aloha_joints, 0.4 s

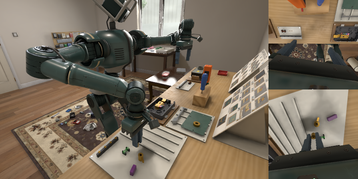R joints 99 61 -117 98 -88 71 -144, 457 -341 56, 0 0 -100, 1 -100 0, 16. L joints 89 55 -68 113 -81 110 -132, 401 237 245, -1 0 -100, -22 -98 0, 110. Torso joints 377. Base. Camera 699 -649 454, -57 71 -42, 79 61 -3
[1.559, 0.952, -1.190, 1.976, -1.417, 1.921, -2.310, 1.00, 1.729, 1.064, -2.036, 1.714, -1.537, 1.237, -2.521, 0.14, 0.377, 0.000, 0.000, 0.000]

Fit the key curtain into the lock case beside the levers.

[1.561, 0.951, -1.189, 1.975, -1.416, 1.922, -2.310, 1.00, 1.751, 0.959, -1.989, 1.908, -1.556, 1.284, -2.224, 0.00, 0.377, 0.000, 0.000, 0.000]
